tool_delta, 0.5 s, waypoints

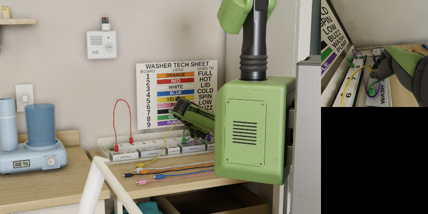R 150 474 1821, -16 75 64, 98 9 15, 2, tips 14 33 125, 17 55 127, 7 45 64, -10 43 57. Base. Camera 542, 0 19 98, 100 1 0

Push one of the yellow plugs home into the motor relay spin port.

R503500498500500500498t502509498i501491497m500499502r500500500 B500500500
